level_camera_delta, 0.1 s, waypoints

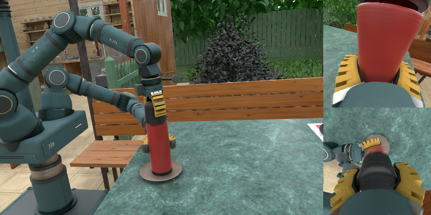R -49 262 847, 1 100 -1, 38 -1 -93, 68. L -48 389 842, 15 5 -99, -99 0 -15, 68. Camera 496, -3 28 96, 99 10 0

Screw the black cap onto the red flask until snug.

R500520500500505501484 L501500498501498501490
